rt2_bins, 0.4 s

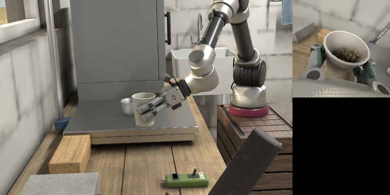R 758 381 130, 90 3 -43, 3 -100 0, 74. Camera 744 1703 528, 0 -97 -26, -100 1 -4

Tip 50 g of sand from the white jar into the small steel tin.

0 115 168 71 128 128 145 96
